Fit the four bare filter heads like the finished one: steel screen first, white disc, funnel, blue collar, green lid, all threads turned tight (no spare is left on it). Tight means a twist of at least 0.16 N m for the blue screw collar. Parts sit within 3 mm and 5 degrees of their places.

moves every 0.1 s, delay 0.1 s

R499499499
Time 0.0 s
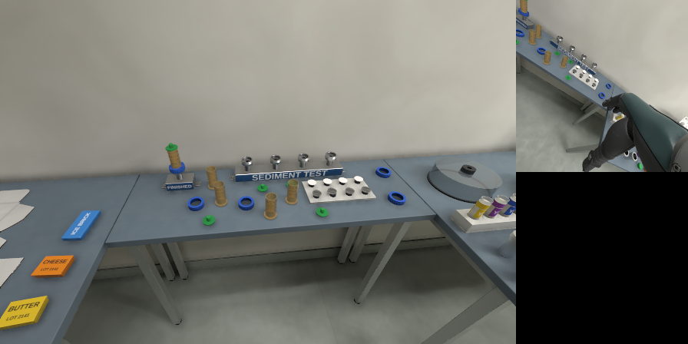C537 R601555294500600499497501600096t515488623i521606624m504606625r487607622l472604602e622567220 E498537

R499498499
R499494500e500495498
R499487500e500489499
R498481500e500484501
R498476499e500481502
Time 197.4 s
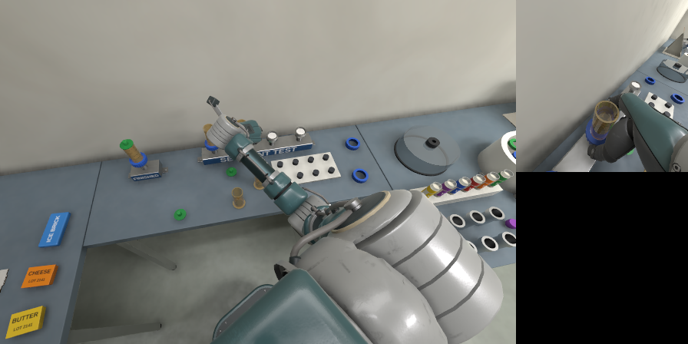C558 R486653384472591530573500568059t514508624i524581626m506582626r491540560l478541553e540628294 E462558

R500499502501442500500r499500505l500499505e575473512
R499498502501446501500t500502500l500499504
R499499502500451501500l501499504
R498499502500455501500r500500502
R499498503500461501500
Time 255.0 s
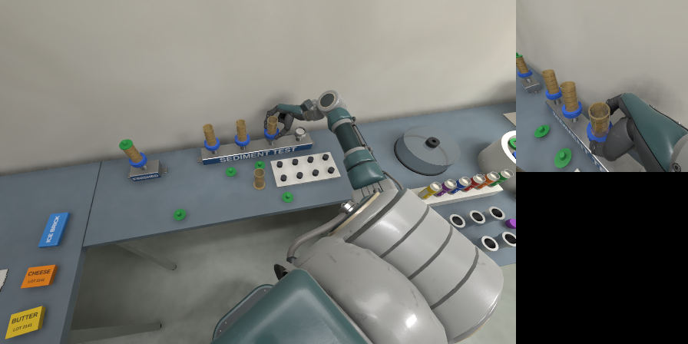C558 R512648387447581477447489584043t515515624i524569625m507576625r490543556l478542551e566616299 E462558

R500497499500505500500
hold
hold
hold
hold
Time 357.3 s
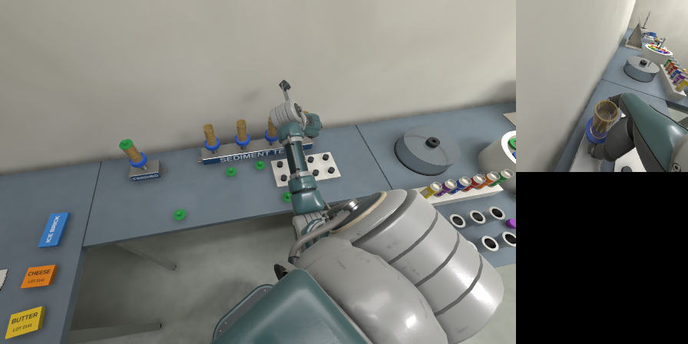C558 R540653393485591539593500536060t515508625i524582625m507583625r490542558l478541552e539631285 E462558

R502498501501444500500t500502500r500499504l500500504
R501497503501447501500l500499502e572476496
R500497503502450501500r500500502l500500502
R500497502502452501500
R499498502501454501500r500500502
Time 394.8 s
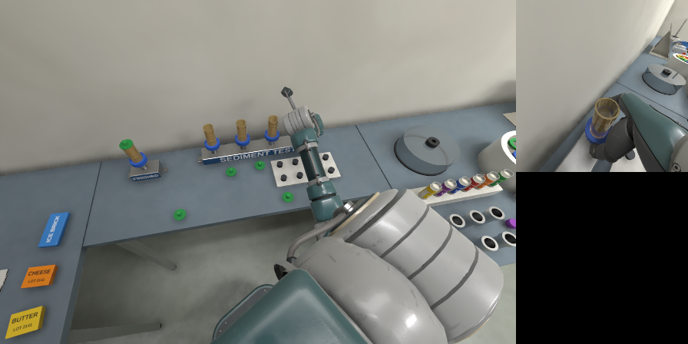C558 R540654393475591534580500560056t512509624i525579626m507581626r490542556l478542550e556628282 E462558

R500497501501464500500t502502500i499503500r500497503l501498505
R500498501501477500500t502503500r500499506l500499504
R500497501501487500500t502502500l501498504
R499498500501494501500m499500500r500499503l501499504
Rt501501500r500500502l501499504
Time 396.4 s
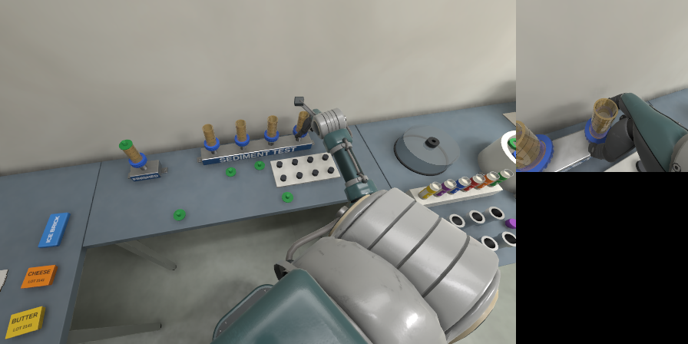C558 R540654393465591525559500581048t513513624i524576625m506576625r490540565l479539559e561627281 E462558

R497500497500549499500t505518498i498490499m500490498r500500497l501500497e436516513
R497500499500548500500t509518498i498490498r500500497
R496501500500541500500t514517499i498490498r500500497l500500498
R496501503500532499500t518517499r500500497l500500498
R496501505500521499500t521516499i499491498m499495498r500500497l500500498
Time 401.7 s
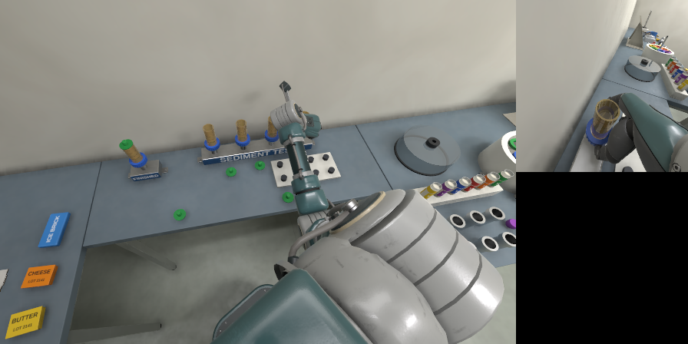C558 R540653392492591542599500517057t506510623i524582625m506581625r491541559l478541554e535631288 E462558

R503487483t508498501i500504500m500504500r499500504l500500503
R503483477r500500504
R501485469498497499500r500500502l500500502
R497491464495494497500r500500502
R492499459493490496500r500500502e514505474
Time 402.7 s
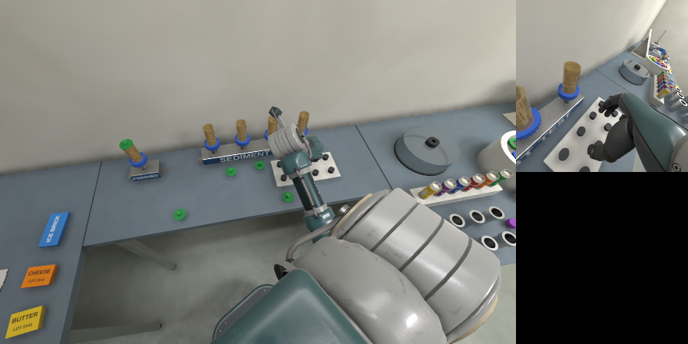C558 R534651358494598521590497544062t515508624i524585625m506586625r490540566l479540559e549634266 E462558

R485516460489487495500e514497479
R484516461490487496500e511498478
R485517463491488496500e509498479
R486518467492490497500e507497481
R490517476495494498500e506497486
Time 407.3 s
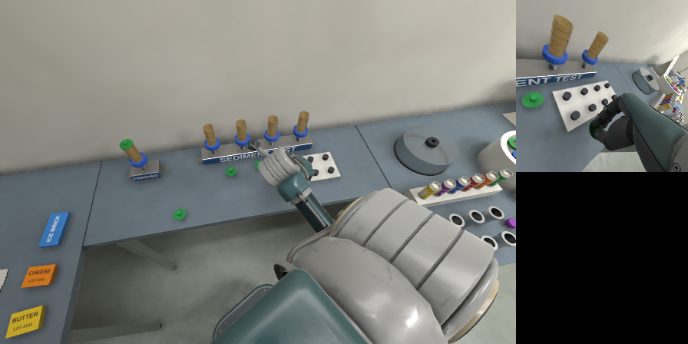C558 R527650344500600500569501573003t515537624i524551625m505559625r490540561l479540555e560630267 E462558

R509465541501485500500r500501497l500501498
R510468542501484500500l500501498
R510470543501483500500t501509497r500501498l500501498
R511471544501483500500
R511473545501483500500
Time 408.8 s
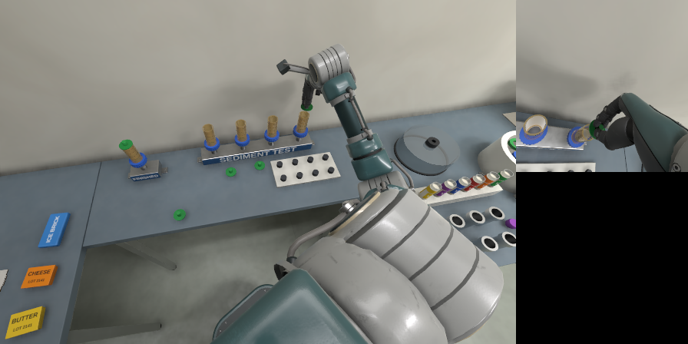C558 R539623393500600500517500599003t514537624i524551625m506559625r490543556l478541551e569612302 E462558

hold
hold
R499499498
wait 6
R499503498501500500500
R499508497502500500500
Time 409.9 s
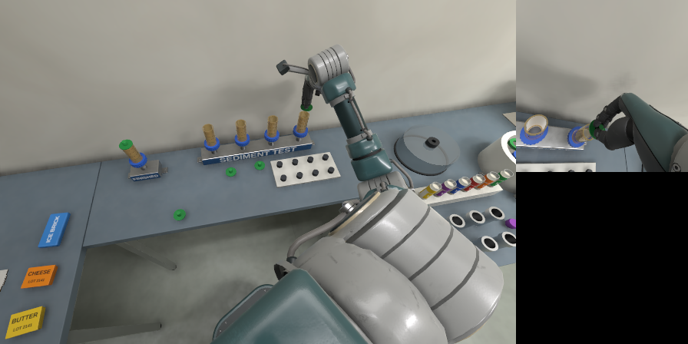C558 R539623393500600500517500599003t514537624i524551625m506559625r490543556l478541551e568612302 E462558

R499511496502500500500
R499511497502500500500t500512496i499495498m500491496r500501500
R499510498
R500508499t500510496i499496498m500492496
R500505499t500508498i499498499m500493497
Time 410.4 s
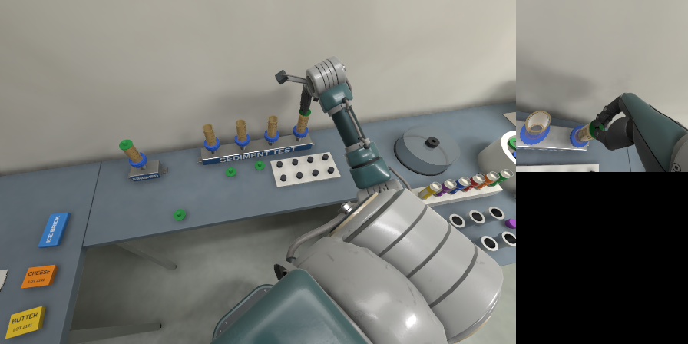C558 R538629392500600503517497599003t514537624i524550625m506559625r490543556l478541551e568615298 E462558

R500504498
R500503498
R500503499t500509497
hold
hold
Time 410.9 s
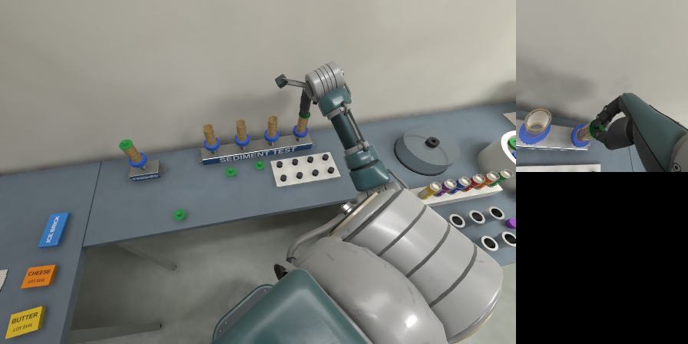C558 R538631393500600503517497599003t514536624i524551625m506559625r490543556l478542551e568615298 E462558

hold
Rt500504499i500499500m500496499
R499500498500501500500t500500501i500501500m500499500
R499499498t500499500m500501500
R499498498t500499500i500502500m500502500
R500494499t500498499i500503500m500502500
R500487498t500497500i500503500m500503500
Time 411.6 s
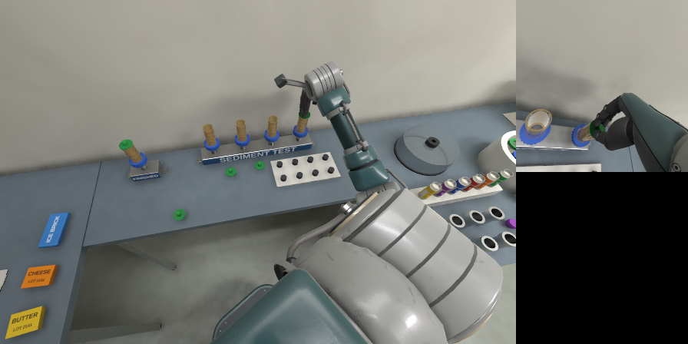C558 R538630392500600503517497598008t514534625i524553625m506561625r490543556l478542551e568615298 E462558

R498474497500501500500t501492500i500513500m500508500r500498503l500499503e504491510
R494464494500503500500t501489500i500516500m500512500r500499503
R486463489500509500500m500508500r500498506l501498506
R478471484499515500500i500507500m501502500r500500504
R473482482499518501500r500500502l500500503
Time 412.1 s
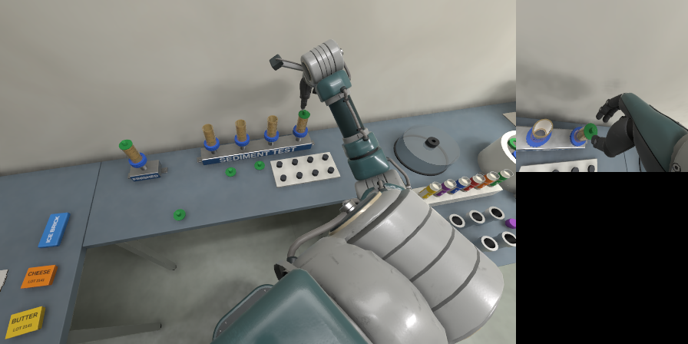C558 R533615389500600503529497596033t515523624i524570625m506572625r490541562l478539557e565612305 E462558

R473491481499519501500r500500502l500500502
R474499481499518500500r500500502
R472503482499517500500e499487516
R473507484499515501500r500500502l501500501e534454527
R481511485499514500500e542439531
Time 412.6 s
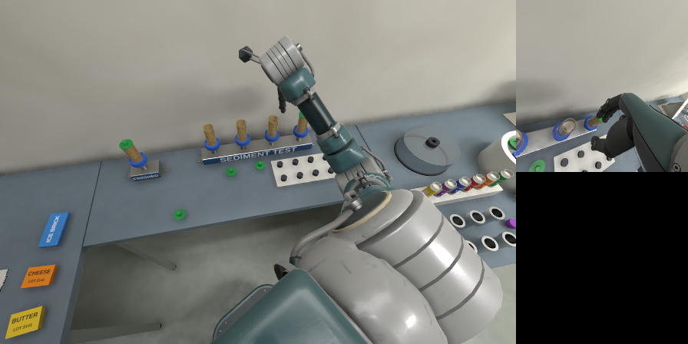C558 R519615380500600502558498582034t515522624i524571625m507571625r490541564l478539559e563605314 E462558

R486514485498513500500r500499501e526444527
R481520484498514501500r500499501e507457524
R476527483498516501500e494466523
R476536482499516501500e485485517
R478544483499515501500e480503509
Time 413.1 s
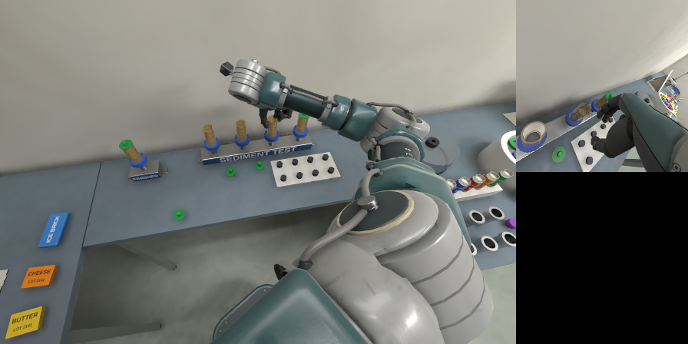C558 R509627372501600501578499563034t515522624i524571625m507571625r490540566l479539559e565586327 E462558

R481550485499512501500e479518501
R485552488499509501500e481523496
R489553491499505500500
R493550494500502500500
R495543496
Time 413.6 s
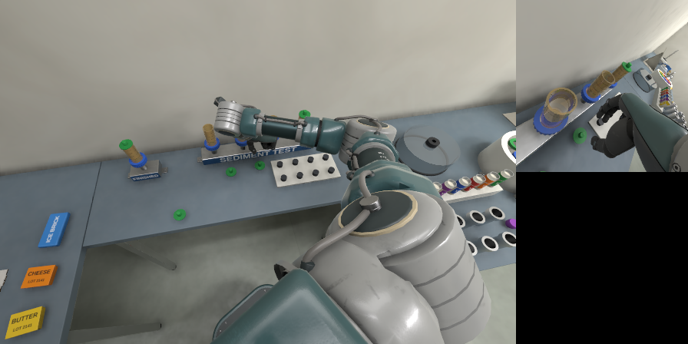C558 R502654367500600500586500551034t515522624i524571625m507571625r490540566l479539559e556596325 E462558

R498533497
R499520498
hold
hold
hold
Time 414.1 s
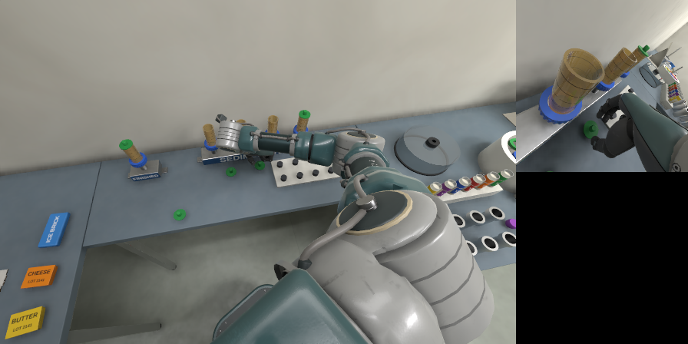C558 R501664367500600500586500552034t515522624i524571625m507571625r490540566l479539559e554600323 E462558

R500499499
hold
R500499499500501500500
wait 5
R501505500t500503500i500497500m500496500
R502510501t500505500i500495500m500495500
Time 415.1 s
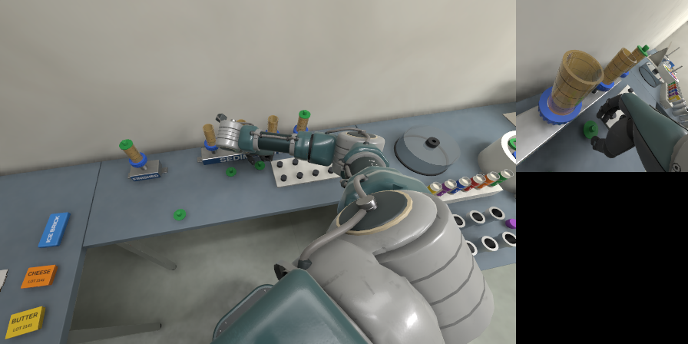C558 R501665367500600500586500551032t515523624i524570625m507570625r490540566l479539559e554600323 E462558

R502513500m500495500
R501513500t500504500i500495500m500495500
R500510499t500504500i500495500m500495500
R500506499t500504500i500495500m500495500
Rt500504500i500495500m500495500
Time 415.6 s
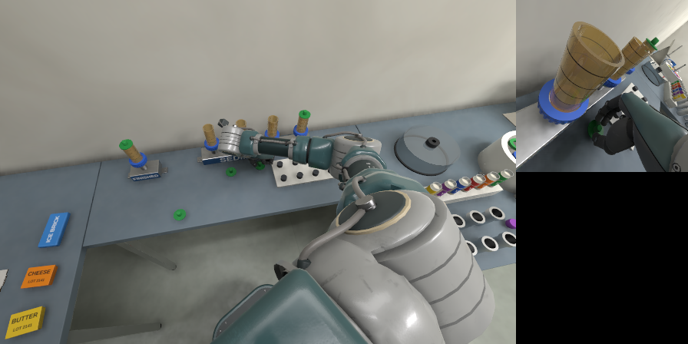C558 R502671368500600500586500551017t515530624i524562625m507561625r490540566l479539559e553602322 E462558

Rt500504500i500495500m500495500
Rt500504500i500495500m500494500
Rt500504500i500495500m500494500
Rt500499500i500495500m500500499
Ri499495500
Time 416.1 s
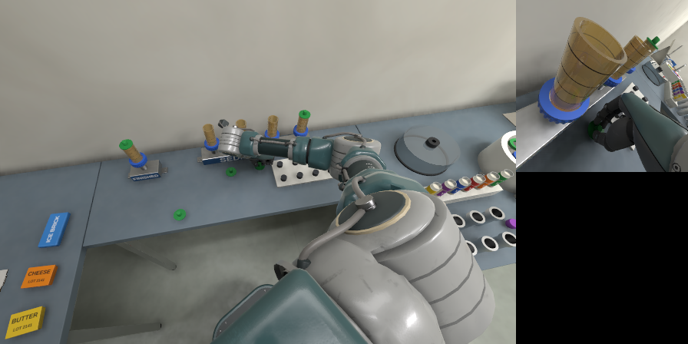C558 R502671368500600500586500551008t515532625i524555626m507557626r490540566l479539559e553602322 E462558

Rt500506498i499499499m499495498
Rt501512497i499498498m499492498r500500498l500500498
R500494499t501514497i499497498m499492498r500500497e502495503
R500487499t501512497r500500497l501500497
R500474499r500500497
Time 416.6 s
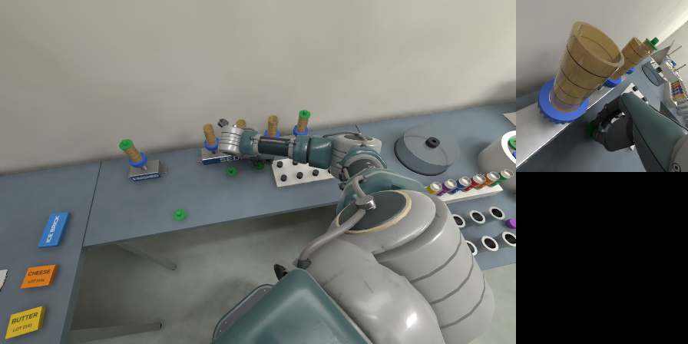C558 R502669368500600500586500551005t516534625i524554625m506556626r490540563l479539557e553601323 E462558

R500463499t500510497m500492496r500500497l501501498
R501453500500499500500r500500497l501501498
R502449502500498500500t500511496i499495498m500491495r500500497l500500498
R503447504500497500500t500513495l500500498e509478510
R504446506500496500500t500515495i499495498m499490495r500501497l500500498e509472513
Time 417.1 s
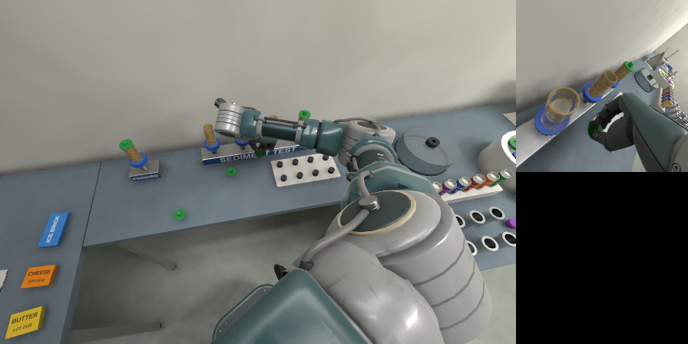C558 R502645369500600500585500553005t516534624i524553625m507555626r490540559l479540554e558593326 E462558

R505447509500495500500t499513496i499497499m499491496l500501498e511465514
R507449512500493499500t499511497m499492496e512464512
R510454519500489500500t499510497i499498499r500501499l500501499e515468506
R514463525500486500500l500501499e518474501
R516480529501484500500r499501499
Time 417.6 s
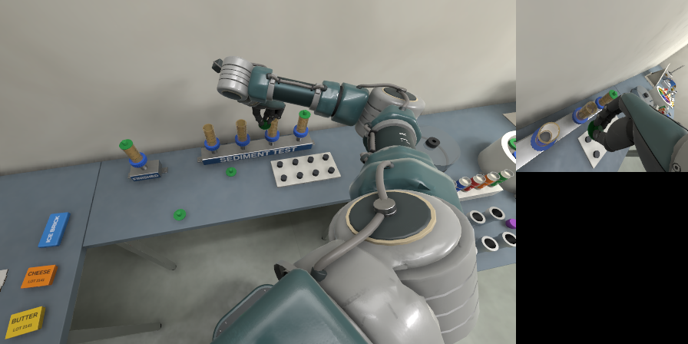C558 R507621378500600499575501566006t515534624i523553625m506555626r490542557l478541551e565576331 E462558

R515496529501485500500
R511507521501489500500
R506511512t499513496i499496499m499491496r500501499
R502509504500498500500t499514496
Rt499510497i500498499m500492496
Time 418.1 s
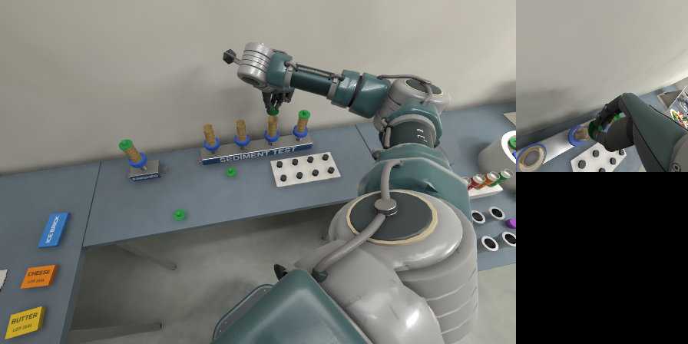C558 R512623388500600500563500577005t515534624i523553625m506556626r490543556l478542551e569573329 E462558

R500500498501500500500
Rt499510497m500491496
hold
hold
R500503499500500499500
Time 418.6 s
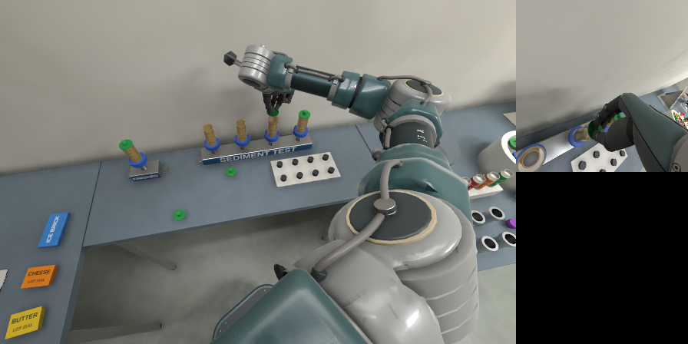C558 R512623388500600500563500577006t515534624i524553624m507556626r490543556l478542551e570573329 E462558

R501508499500500497500
R501511499500500497500
R501511499499500498500
R500509500
R500507499500500499500
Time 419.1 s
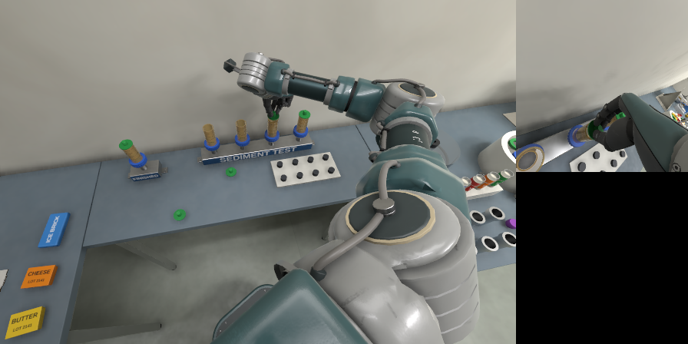C558 R513628388504600499563498577006t515534624i524553624m507556626r490543556l478542551e568576329 E462558

R500506498
R500505498
R499503499i499499500m499490495
R499502499
hold
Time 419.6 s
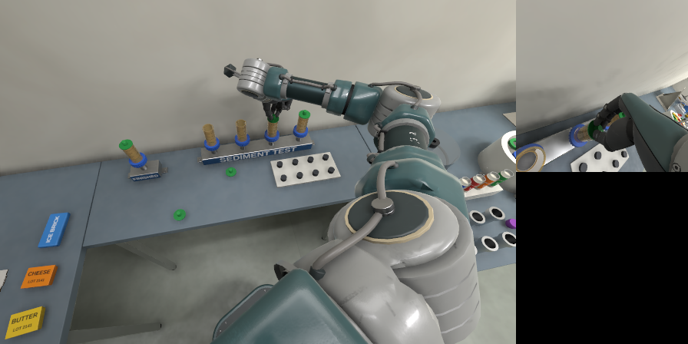C558 R513631388504600499563498577006t515534624i523554625m507556626r490543556l478542551e568577329 E462558

hold
hold
R500500498500501500500t499505499i500499500m499495498
Rt500501500i500501500m500499500
R500499499t500499500m500501500
R500498499t500499500i500502500m500502500
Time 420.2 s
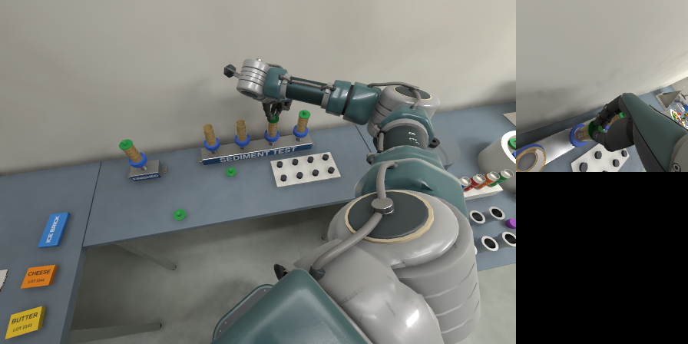C558 R513631388504600499564498577008t515532625i523555625m507556626r490543556l478542551e567577329 E462558

R500494499t500498500i500503500m500502500
R499488498t500498500i500503500m500503500
R495479494501501500500t500493499i500510500m500510499r500499504l500499503
R488473489501502500500t500490499i500513500m500513499
R474476480500503501500t500493499i500511500r500498507l501498506e484500508
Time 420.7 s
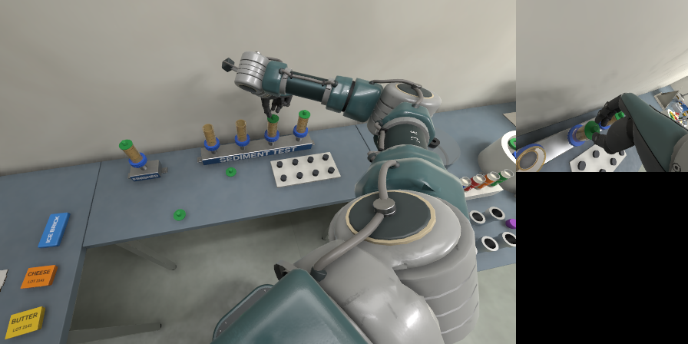C558 R510623386504600500565497576025t515525624i523565625m507566625r490542559l478541553e566575330 E462558

R463484472500505501500t500497500m499505500r500499504l500499503e474506510
R456496467500506501500r500500504l500500503e468511510
R455506466500506502500r500500502l500500502e467501512
R459517468500505501500r500500502e468495512
R463526471500505501500r500500502l501500501e468498509
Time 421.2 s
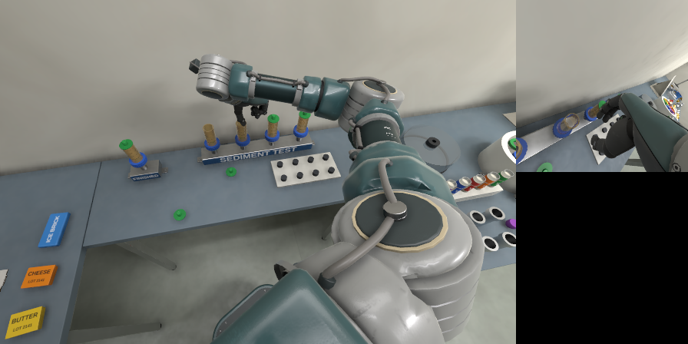C558 R489623371501600500572499570034t515522624i523570625m506571625r490541564l478540558e551577336 E462558

R468536475499504501500r500500502l501500501e470503506
R473543479499504501500e472504504
R480548484500503501500e477510500
R485551487l500499501e481519495
R490551491e485522493
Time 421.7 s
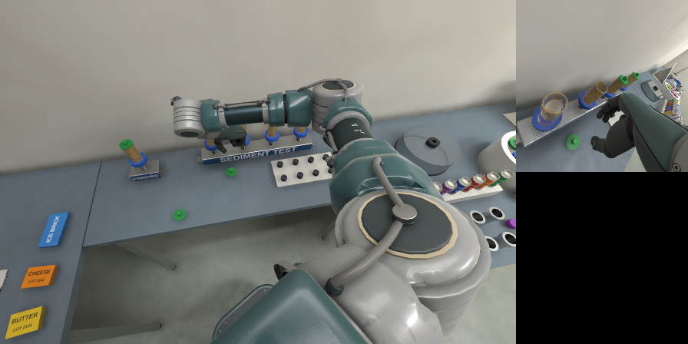C558 R477646362500600500576500565034t515522624i523570625m506571625r490541566l479539559e537582337 E462558

R493548494
R496538496
R498528497
R500514498
hold
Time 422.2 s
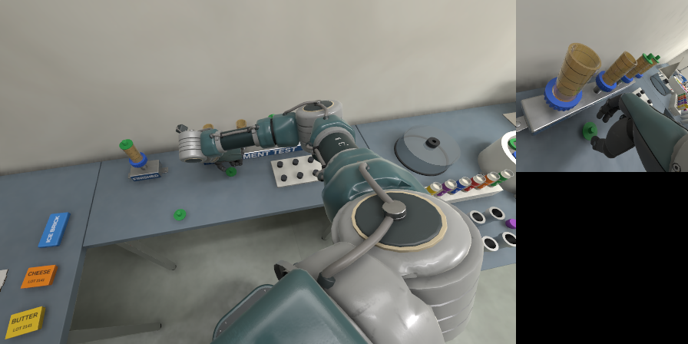C558 R475664360500600500576500565034t515522624i523570625m506571625r490541566l478539560e532590334 E462558

R500499499500501500500
hold
hold
hold
R501505500t500505500i500496500m500495500
R501511500
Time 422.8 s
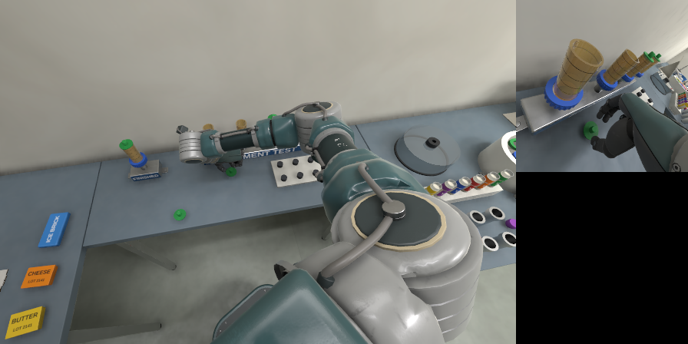C558 R475664360500600500576500565033t515523624i523570625m506571625r490541566l478539560e532590334 E462558

R501514500i500496500m500495500
R500512500t500504500i500496500m500495500
R500509499t500504500i500496500m500495500
R500506498t500504500i500496500m500495500
Rt500504500i500496500m500495500
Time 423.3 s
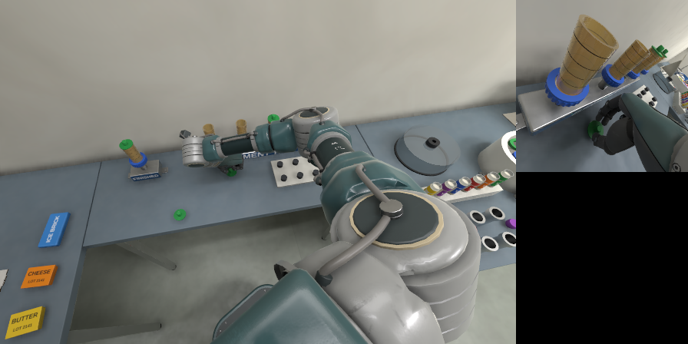C558 R475671361500600500576500565018t515530624i523563625m506562625r490541566l478539560e531592332 E462558

R500500499t500504500i500496500m500495500
Rt500504500i500496500m500495500
Rt500504500i500496500m500495500
Rt500499500i500496500m500500499
Ri500496500
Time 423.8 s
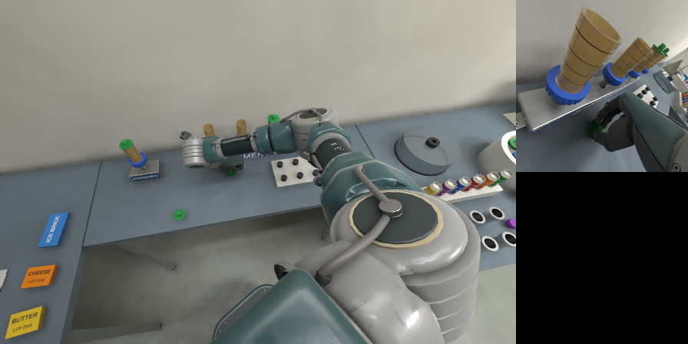C558 R475671361500600500576500565009t515533625i523557625m506557626r490541566l478539560e531593332 E462558

Ri500495500
R500499499i500495500
R500495499t500504499i500499499m500499500
R500488499t501509498i499499499m500497499r500500498l501501498
R500476499r500500497e505488506
